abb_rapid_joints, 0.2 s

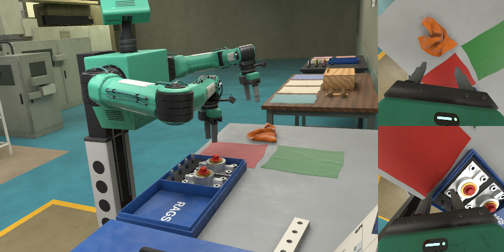R joints 87 23 -92 122 86 -89 53, 405 -17 118, -1 0 -100, 73 -68 0, 47. L joints 91 66 -82 124 -92 95 -79, 490 312 205, 12 3 -99, 68 -73 6, 73. Torso joints 678. Base. Camera 871 -1184 526, -42 87 -27, 91 41 -7
T_ROB_R: MoveAbsJ [86.8,22.6,-92.1,122.3,86.1,-88.9,52.8], vmax, fine, tool0;
T_ROB_R: g_MoveTo 46.7;
T_ROB_L: MoveAbsJ [91.1,65.9,-82.0,124.0,-91.5,94.9,-79.0], vmax, fine, tool0;
T_ROB_L: g_MoveTo 73.0;
Set_torso [678.4];
Set_base [0.0,0.0,0.0];

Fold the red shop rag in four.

T_ROB_R: MoveAbsJ [86.8,22.0,-92.2,121.2,85.8,-88.8,45.5], vmax, fine, tool0;
T_ROB_L: MoveAbsJ [89.7,65.0,-82.6,125.5,-92.2,94.6,-69.0], vmax, fine, tool0;
T_ROB_L: g_MoveTo 69.0;
Set_base [0.1,0.2,0.0];
